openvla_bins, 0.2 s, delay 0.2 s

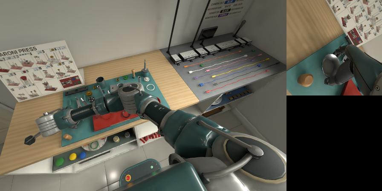R -400 142 623, 12 47 87, -66 -62 42, 81, tips 15 0 125, 23 96 126, 6 97 125, -10 40 65, -21 39 59. Base. Camera 639, 0 -57 -82

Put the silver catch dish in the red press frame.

128 128 128 128 128 128 194 128 133 128 128 124 128 128 124 128 128 128 128 128 128 128 128 128 128
